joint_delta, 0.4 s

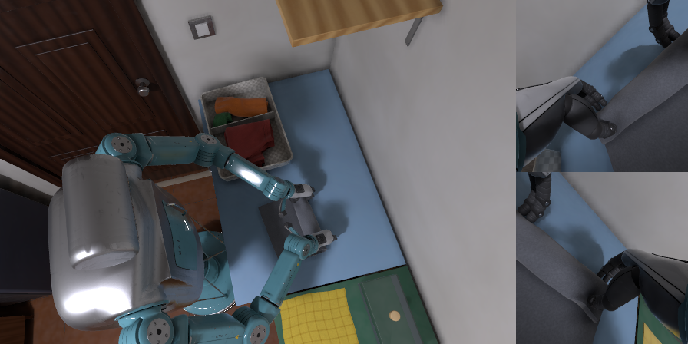R joints 43 17 -55 74 12 -61 50, 565 -119 831, 0 -1 -100, 100 0 0, 40, tips 15 20 124, 21 74 126, 4 75 125. L joints 50 12 -68 69 15 -62 61, 559 61 830, -1 0 -100, -100 0 1, 40, tips 15 -19 124, 21 -74 125, 4 -75 125. Torso joints 382. Base. Camera 363 -256 2044, 5 37 -93, 95 -32 -7

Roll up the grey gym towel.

R502504503514503488498501t500500500i500500500m500500500 L502504503514503488498501t500500500i500499500m500500500 B500500500
